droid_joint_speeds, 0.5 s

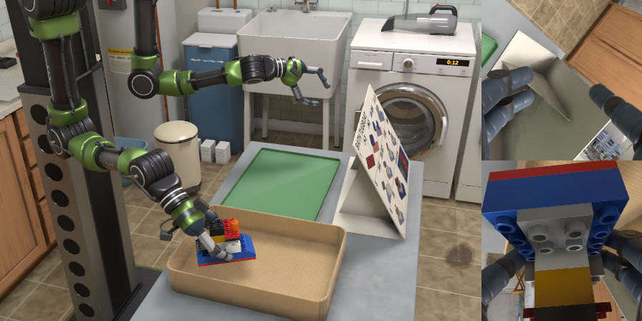R joints 25 -13 115 1 -48 -129, 507 -341 939, 56 31 -77, -47 88 1, 58, tips 0 -37 145, 12 38 147, -12 38 147. L joints 12 -13 116 -55 -25 -109, 563 373 1023, 73 23 -64, 44 56 70, 50, tips 0 34 145, 12 -33 147, -12 -33 147. Torso joints 712. Base. Camera 871 -1201 1676, -30 82 -49, 94 33 -3

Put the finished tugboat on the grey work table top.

[0.40, 0.35, -0.57, -0.02, 0.23, 0.02, 0.66, 0.000, 0.000, 0.000, 0.000, 0.000, 0.000, 0.000, 0.000, 0.000, 0.00, 0.00, 0.00, 0.00, 0.00, 0.00, 0.61, 0.000, 0.000, 0.000, 0.000, 0.000, 0.000, 0.000, 0.000, 0.000, 0.000, 0.000, 0.000, 0.000]
